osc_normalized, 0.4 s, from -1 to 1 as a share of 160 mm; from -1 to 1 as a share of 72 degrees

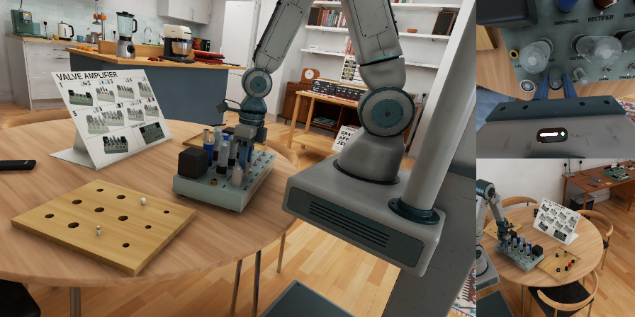R 330 162 830, 0 0 -100, 33 -94 0, 26. Base. Camera -99 772 1128, 56 -75 -35, -77 -63 13

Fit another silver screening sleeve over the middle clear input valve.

[0.001, 0.002, -0.039, 0.000, 0.000, 0.000, 1.00, 0.000, 0.000, 0.000]
